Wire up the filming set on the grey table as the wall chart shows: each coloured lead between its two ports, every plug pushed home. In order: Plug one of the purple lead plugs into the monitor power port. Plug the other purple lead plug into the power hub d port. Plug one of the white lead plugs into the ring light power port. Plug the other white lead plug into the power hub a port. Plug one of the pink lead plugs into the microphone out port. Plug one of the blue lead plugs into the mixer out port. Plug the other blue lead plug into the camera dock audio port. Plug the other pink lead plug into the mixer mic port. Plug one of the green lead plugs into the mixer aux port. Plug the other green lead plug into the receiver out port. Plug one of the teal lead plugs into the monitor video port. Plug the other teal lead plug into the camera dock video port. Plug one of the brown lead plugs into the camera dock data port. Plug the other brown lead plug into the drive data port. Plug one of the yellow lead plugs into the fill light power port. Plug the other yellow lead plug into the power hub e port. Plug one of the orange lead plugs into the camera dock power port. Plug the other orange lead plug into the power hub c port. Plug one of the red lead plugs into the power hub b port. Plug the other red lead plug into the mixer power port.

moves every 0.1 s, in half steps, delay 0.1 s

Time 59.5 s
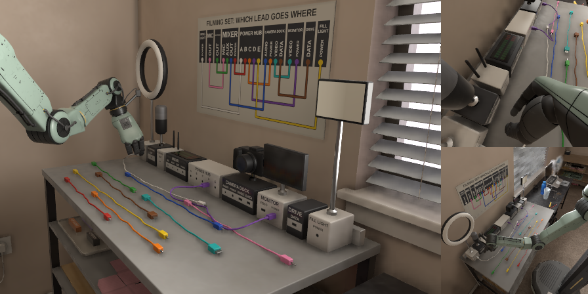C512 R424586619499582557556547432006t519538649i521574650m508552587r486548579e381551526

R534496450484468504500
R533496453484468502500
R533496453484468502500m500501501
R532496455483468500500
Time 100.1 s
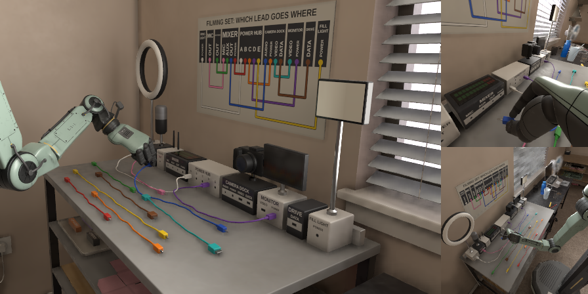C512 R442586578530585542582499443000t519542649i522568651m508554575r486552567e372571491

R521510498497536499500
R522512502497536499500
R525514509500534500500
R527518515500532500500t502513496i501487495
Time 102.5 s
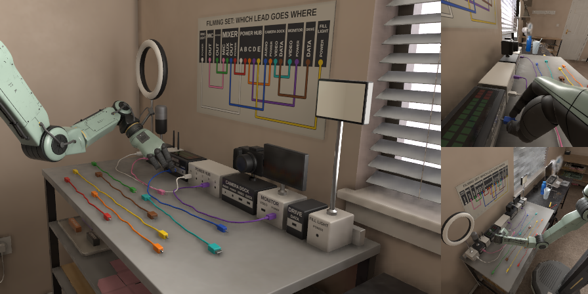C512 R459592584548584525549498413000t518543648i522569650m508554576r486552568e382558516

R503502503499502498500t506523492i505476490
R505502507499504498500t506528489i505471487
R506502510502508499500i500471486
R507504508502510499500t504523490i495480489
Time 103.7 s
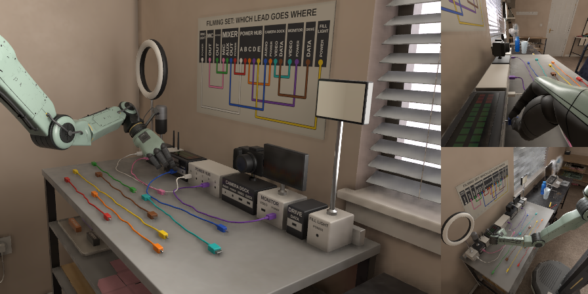C512 R461592586554582518534498406000t512553645i522565650m508554576r486552568e385551524

R507508506t505507498i502485494
R504508505t501500500i500499500
R501506502t500499500i500501500
R497504499t501499500
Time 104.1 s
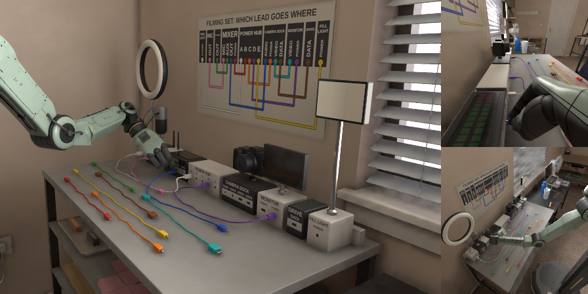C512 R461592586554582518534498406000t511553645i522566650m508554576r486552568e385551524

R497500497t501499500i500501500
R496494495t501499500i500501500
R493490494t501496500i500505500
R491490493t500496500i499505499
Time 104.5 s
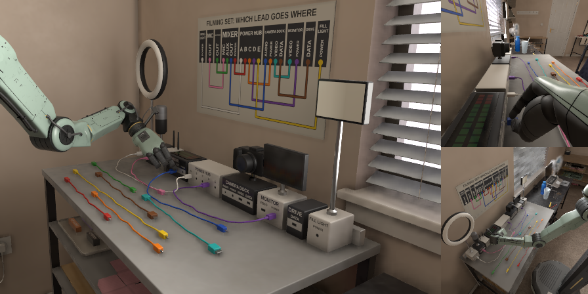C512 R460591586554582519535498406000t512551645i522568650m508554576r486552568e385552523

R490488491t502495501m500500502r500499503
R490488491t504494502i499502500m500498508r500498507
R493492494t505494503m500499505r500497508
Rt505494503i500501501m499499508r500498507
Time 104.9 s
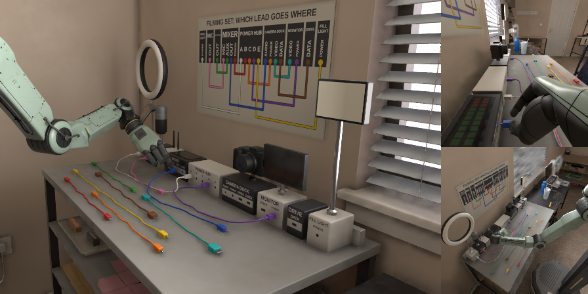C512 R458588584554582519535498406000t516543647i521573650m509553582r487549574e383554521

Rm499500506r500499505
Rt502498501m500500506
Rr500500502
R502502499501496502500m500500502
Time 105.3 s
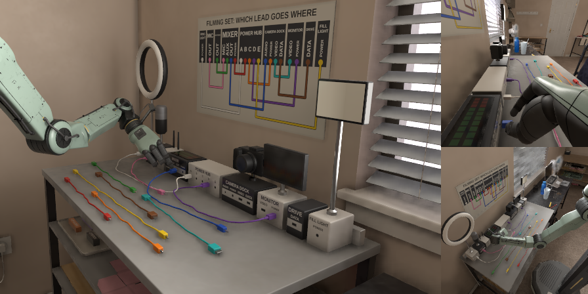C512 R458588584554582519535498406005t519539649i521574650m508553588r487548579e383554521

R504502499501492502500
R506502498501492502500
R504500499501492504500
R504502499501490504500
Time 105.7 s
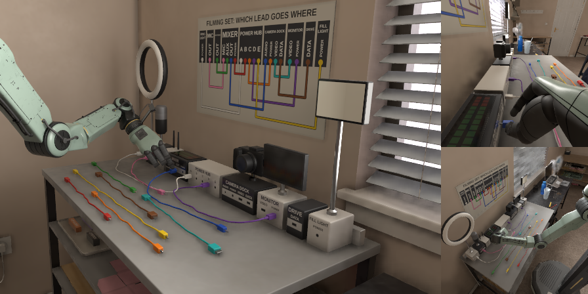C512 R458589584552583522540500408005t519539649i521574650m508552590r487548580e383556519

R504504499501490502500
R502504499499490503500
R502502499501490504500
R502502499501492504500
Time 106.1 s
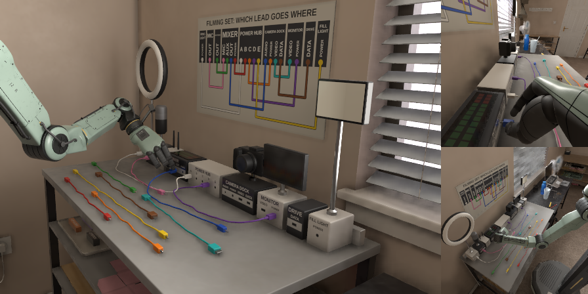C512 R459589584548584526547501412005t519539649i521574650m508552590r487548580e383557516

R502504499501492502500
R502504499501490502500
R504506499501490502500
R504512500501496502500
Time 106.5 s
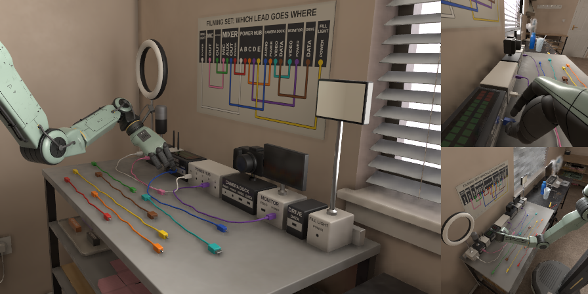C512 R459590584544585530553503415005t519539649i521574650m508552590r487548580e382559513

R503520501
R503514501
hold
hold
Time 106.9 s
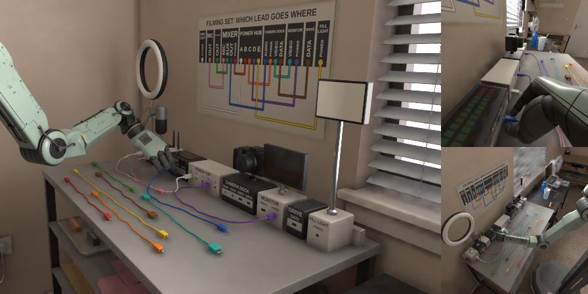C512 R460593584543585530554503416005t519539649i521574650m508552590r487548580e383560513

Rt501502500i500498500
Rt500505500i500495500
Rt500505500i500495500
Rt500501499i500498499
Rt501507497i501492497m500500498r500500499
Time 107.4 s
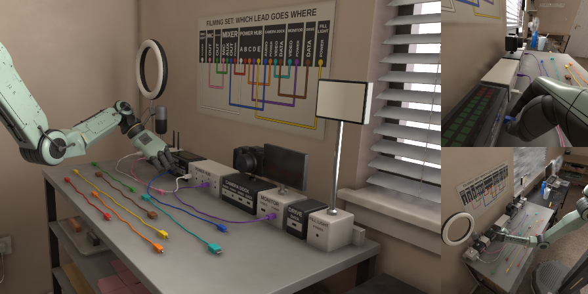C512 R460593584543585530553503416002t519541649i521572651m508552590r487548580e383560512

Rt501513495i502487495m500500496r500500496
Rt502517495i503484495
Rm500500496r500500496
Rm500500496r500500497
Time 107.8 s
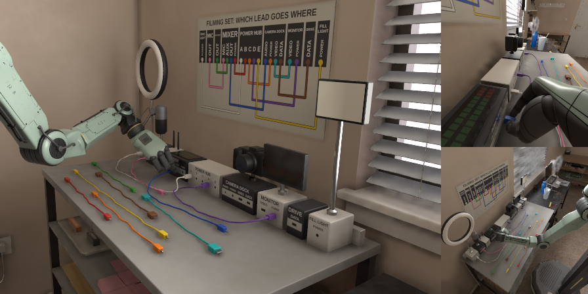C512 R460593584543585530553503416000t519543648i522570650m508553585r487548576e383560512

Ri502485494m500500496r500500497
Rm500500496r500501497
Rt502518494i503482493m500500496r500501497
R501500504500502500500t503526489i504475489r500501497
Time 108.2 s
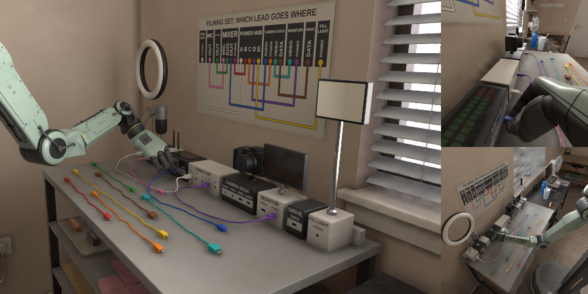C512 R460593584543585530553503416000t519543648i522570650m508553581r487549572e383560512

R503500507500508500500t504527489i505474489m500500497r500501497
R506500510501512497500t504527489i502473488m500501497
R507502512503512497500i501473488r500501498
R509506512501514497500t506522491i503481491r500502499
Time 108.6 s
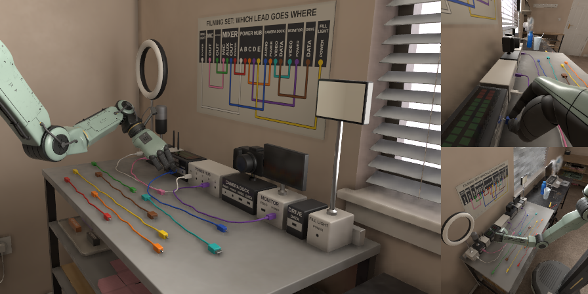C512 R460593585546584528548503412000t517547647i522564648m508553577r487550569e384558515

R511504513501514497500
R512506515501512497500
R515506516502510499500t508520492i504478490
R514506514502506499500t506519492
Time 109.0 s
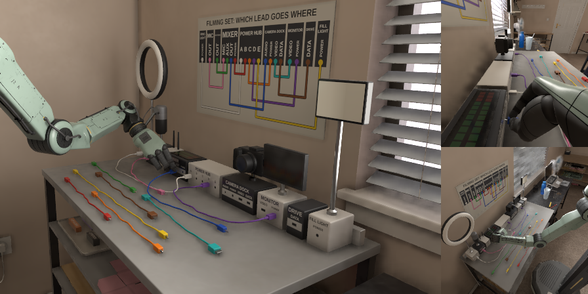C512 R461592586550583523538502408000t516551645i522566649m508554576r486552568e385554520

hold
Ri501476489
hold
Rt507511496i500480491
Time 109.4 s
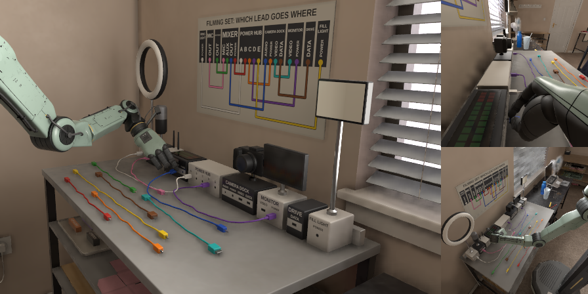C512 R461592587551583522536503407000t513554644i524567649m508554576r486552568e386552522

R505508502t504504499i501493497
R502508499t502500500i502500500
R499508496t502499500i502501500
R498504494t501499500
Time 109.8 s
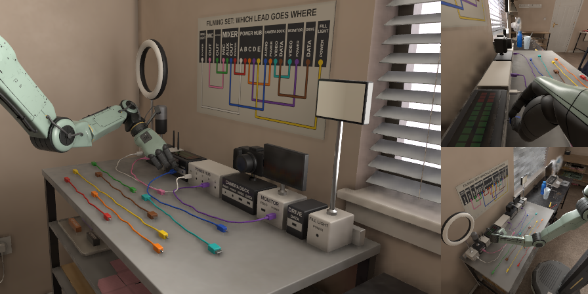C512 R461592587551583523537503407000t513552644i525567649m508554576r486552568e385553522

R498498494t501499500i501502500
R495494493t500499500i501502500
R493488492
R491486493
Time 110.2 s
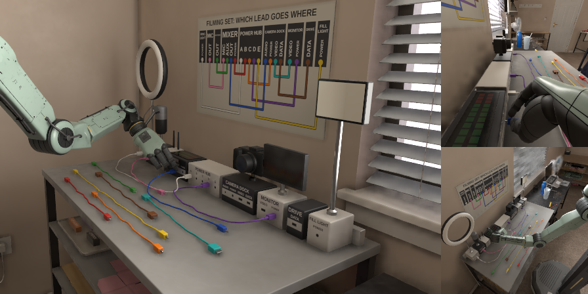C512 R460591586551583523537503407000t514551644i526569649m508554576r486552568e385554521

R488486492t501496501i498501500m500499504r500498503
R488488492t503493503i497502501m500499508r500499506
R493492494t504491504i496503501m500498509r500499506
Rt504493503m500500507r500499506
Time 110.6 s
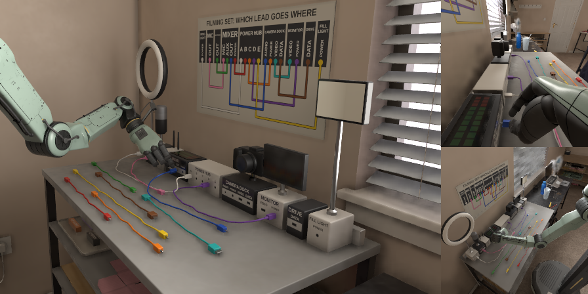C512 R458588584551583523537503407000t517544647i523572650m508552584r487551573e383556519

R500500500t502495501i498502500m500500505r500498505
Rt501497501r500498505
Rm500500502
R502500499500496500500
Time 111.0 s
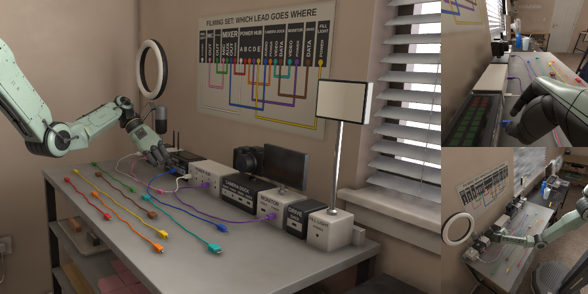C512 R458588584551583523537503407005t519539649i522574650m508552588r487548579e383556519

R504502499499492503500m500500501
R504504499499490503500
R504504500500490500500
R504504500500490500500
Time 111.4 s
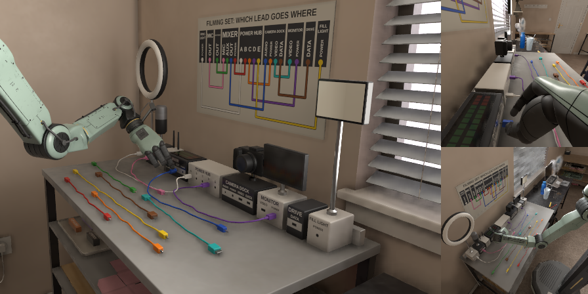C512 R458589584548584525542503409005t519539649i522574650m508552589r487548580e383557517

R502504499499490503500
R502504499499490503500
R504504499498492501500
R504506499498492501500
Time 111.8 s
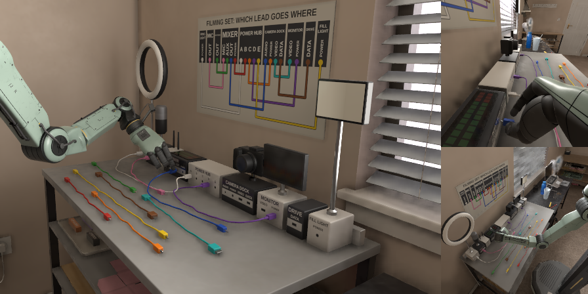C512 R459590584545585528549503413005t519539649i522574650m508552589r487548580e383558515

R502508499501490502500
R503514501
R503518501
R503514501
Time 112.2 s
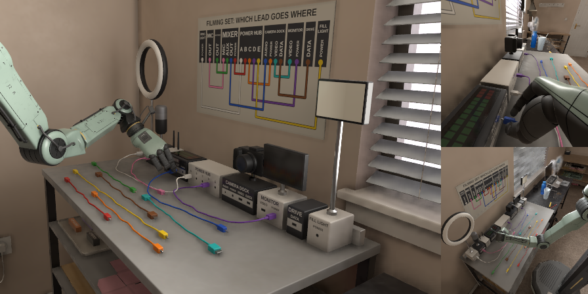C512 R459592584543585530553503415005t519539649i522574650m508552589r487548580e383560513

hold
Ri499500500
hold
Rt501503500i500498500
Rt501506500i501495500
Rt500504500i500497500
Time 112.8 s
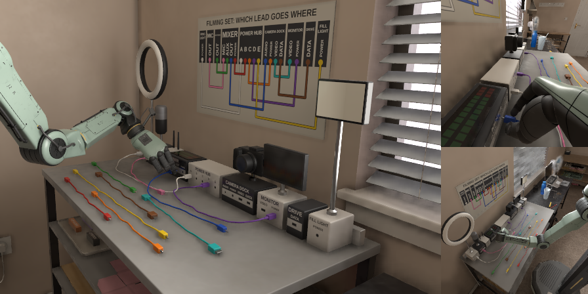C512 R460593584543585531553503415005t519539649i521574650m508552589r487548580e383560513

Rt501506498i501494498m500500499r500500499
R500500500t501512496i502488496m500500496r500500497
Rt502517494i503484494r500500496
Rm500500496
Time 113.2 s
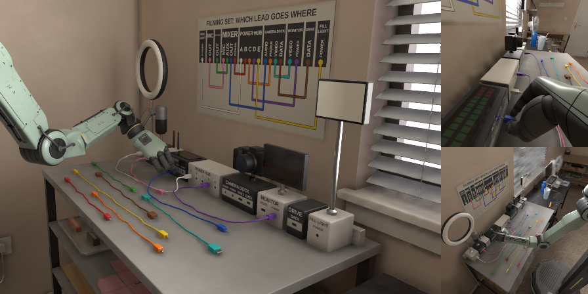C512 R459593584543585531553503415001t520542649i521571650m508552588r487548578e383560512

Rt501516495i502484495m500500496r500500497
Rm500500496r500500497
Rm500500496r500500497
Rm500500496r500501497
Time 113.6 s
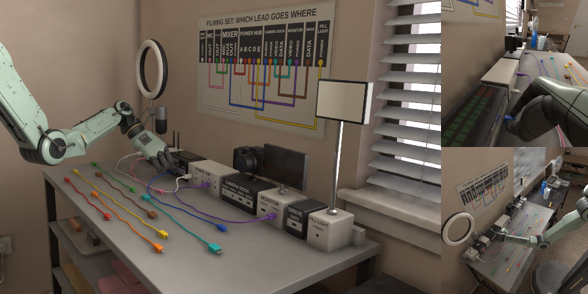C512 R459593584543585531553503415000t519543648i521571650m508552582r487548574e383560513

R500500500498500501500m500500496r500501497
R498500501496500501500
R498500501495502504500m500501497r500501497
R498498501496504506500
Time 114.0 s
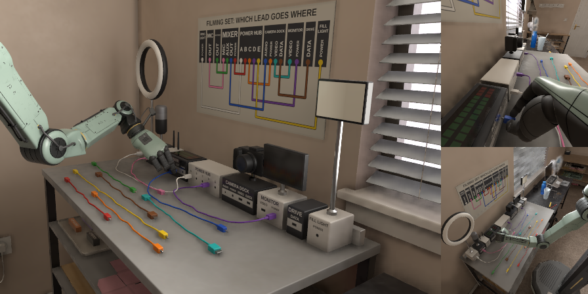C512 R459593584543586529553503415000t520543648i521571650m508553578r487549570e383559513

R498496501494504507500
R498496501492504507500m500501499r500502499
R497496499493504509500
R497498499494502507500t500510497i501493498
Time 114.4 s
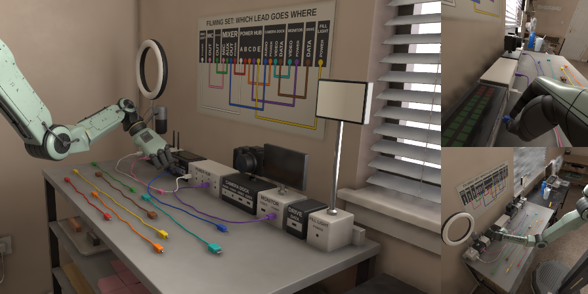C512 R459592584539589524550501413000t520547647i522565649m508554576r487551568e385556518

R500500500494502507500t500509497i501493497m500500501r500500501
Rt500510497i501491497
R497500499
Rt501511496i502489496
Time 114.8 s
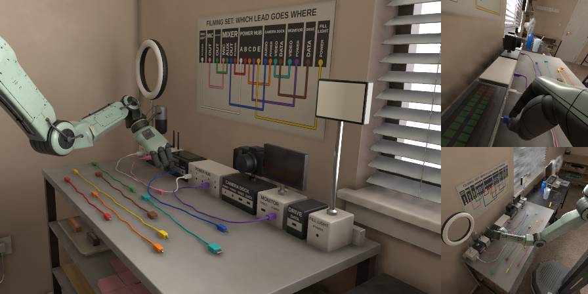C512 R459592584536591521549501413000t520548647i522565649m508554576r487552568e386554519

Rt501513495i502487495r500500499
Rt501514495
R503502501i503485494m500499501r500499500
R506502504t501515495i503484494m500499502r500499501
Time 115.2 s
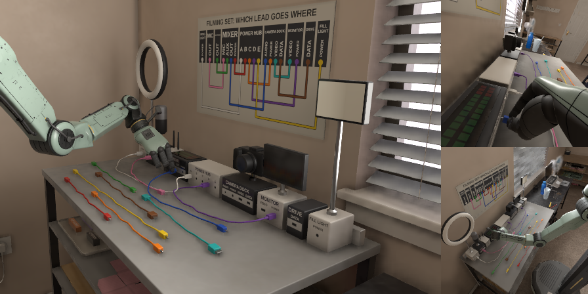C512 R459592584536591521549501413000t520549647i522565649m508554576r487552568e386554519

R509502507501500497500t501515494i503483493r500499502
R513502510503500497500t502516494i503482492
R513504512503500497500i503480491
R516504513503500497500t505516494i504479491
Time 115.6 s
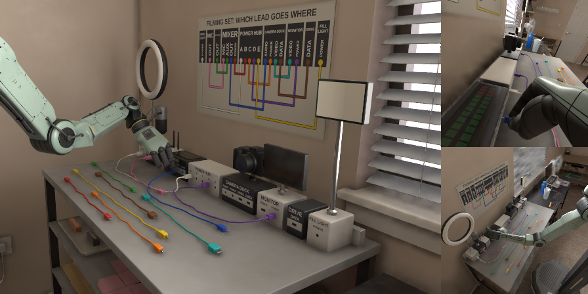C512 R459592585536591521549500413000t518551647i522566650m508553578r487551570e387554520

R519506514503500497500t507517493i504478490r500500499
R519506516t509517493i503477489m500500499
R515508511t508517493i496483491r500501499
Rt506511496i496488494
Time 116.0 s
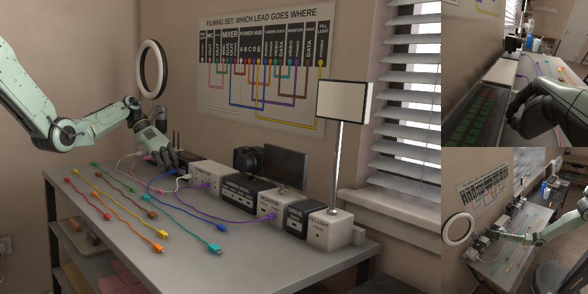C512 R461591586538590522548501412000t515554645i527562648m508553578r487551569e388552522

Rt506506499i498492497m500500501r500500501
Rt505501501i496497499m500500502r500499502
R507512506t506498502i498499500m500500503r500499503
R506508504t506495502i498501500m500499504r500499504
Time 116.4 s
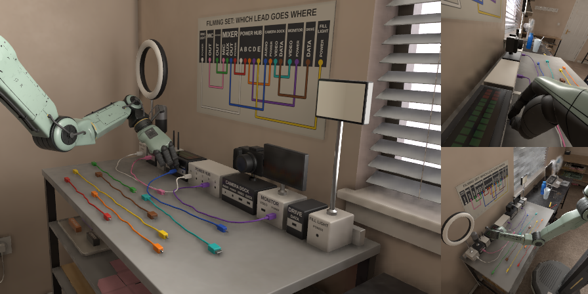C512 R462591587539590522548501412000t514554645i524563648m508553578r487551570e388552522

R503504503t503491502i498507501m500500507r500499506
R498498501t501488502i498510502m500499509r500498508
R494490496t500489501i498510501m500500503r500499506
R490486491t500491501i499505501m499500503
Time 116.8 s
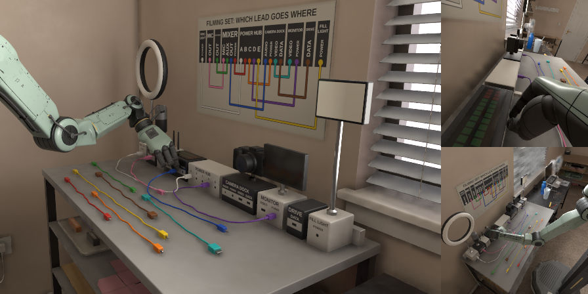C512 R462591587538590522548501412000t519543648i522571650m508552588r487548578e387553521

R484488487t500497500
R484490487
R485492489t500501500m500500501
R491496493
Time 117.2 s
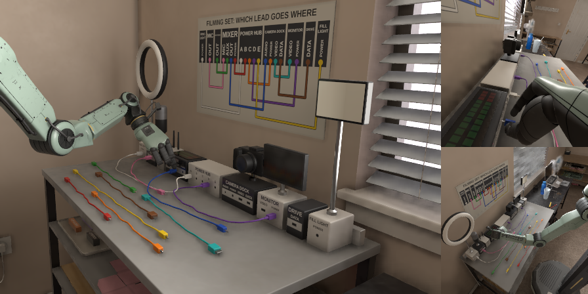C512 R459588585538590522549501413006t519538649i521574650m508552589r487549580e386555519

hold
hold
R499498496499490503500
R495496493497480503500
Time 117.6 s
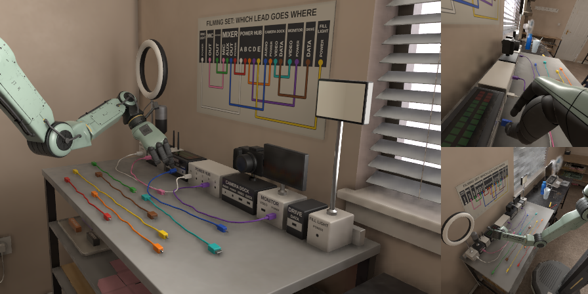C512 R458588584538590522549501413006t519538649i521574650m508552589r487549580e385555518

R494496491494474507500
R497496493492470507500
R497496493492466507500
R494496491492466507500
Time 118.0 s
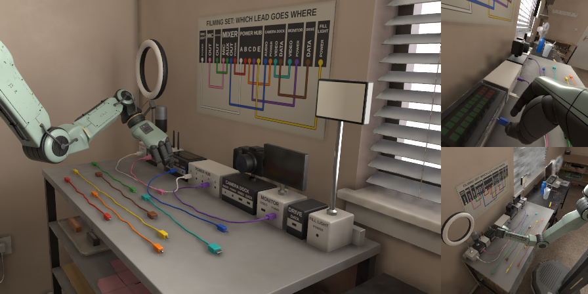C512 R457587582528593525567500426006t519539649i521574650m508552589r487549580e384560512

R493496492491466506500
R493494492491464506500
R495494493490464506500
R496496495489466504500
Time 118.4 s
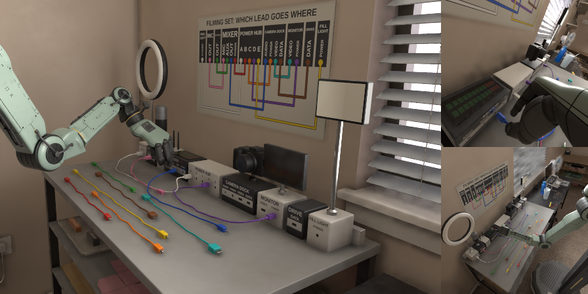C512 R455586581518595525583500444006t519539649i521574650m508552589r487549580e383563507

R496498495489466504500
R496496495491466504500
R496496495490466502500
R497496497490466502500
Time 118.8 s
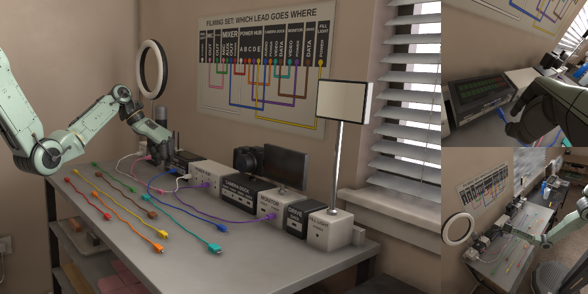C512 R453585579508598520595499468006t519539649i521574650m508552589r487549580e383564503

R497496497489466500500
R496498500489464500500
R496498500489464500500
R497498497488466498500
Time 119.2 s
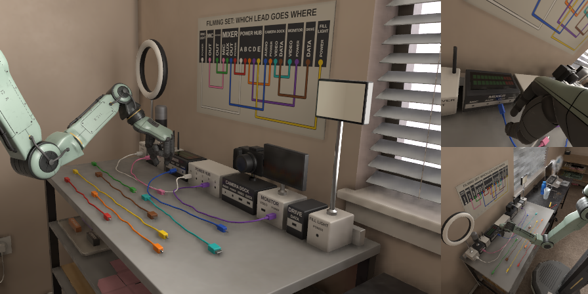C512 R452584579503599513600498495006t519539649i521574650m508552589r487549580e383566500

R497498499488466498500
R496498500488466498500
R496498500490466496500
R496498500490466496500
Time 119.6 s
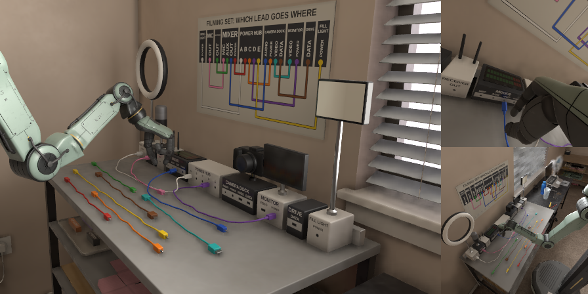C512 R451584578502600504597497522006t519539649i521574650m508552589r487549580e383566498

R496498500490466496500
R498498501491466495500
R497498499491466495500
R496498500491464493500
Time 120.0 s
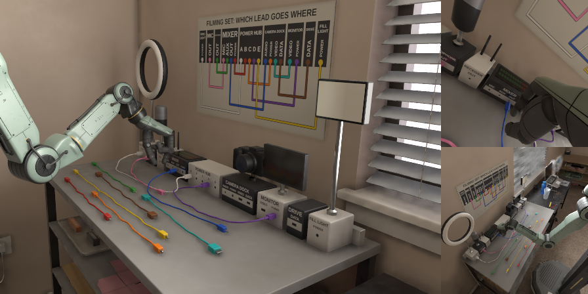C512 R451584578506600497588496547006t519539649i521574650m508552589r487549580e383567496

R496500500491464493500
R496500500493466492500
R498498501494466491500
R497500499494466491500
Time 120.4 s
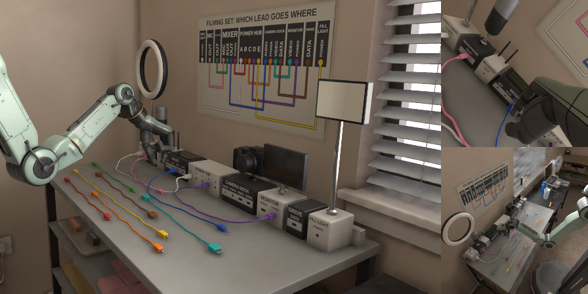C512 R450583578513599492571496570006t519539649i521574650m508552589r487549580e383568494

R497500499494466490500
R496500500494466490500
R497500499496466491500
R497500499496466491500
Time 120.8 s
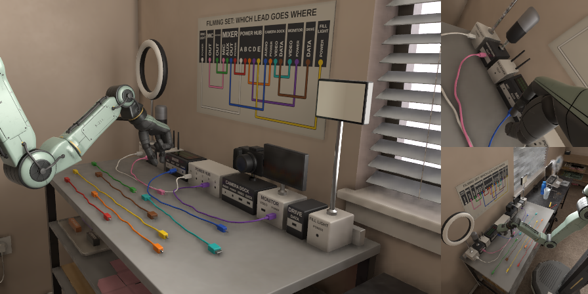C512 R450583578524597492547495588006t519539649i521574650m508552589r487549580e382569491

R497500499496466489500
R499502498497466488500
R499502498498466490500
R500500500500464489500
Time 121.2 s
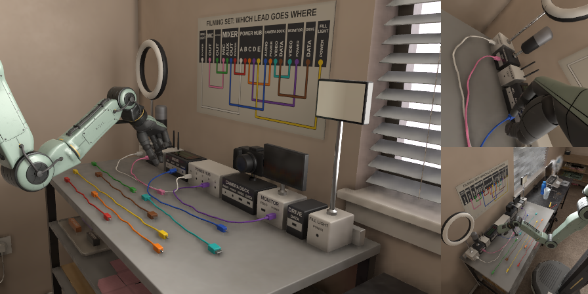C512 R450583577534594497521495598006t519539649i521574650m508552589r487549580e382570488

R502500499500464489500
R502502499500466489500
R503502501502466488500
R504504500503466490500
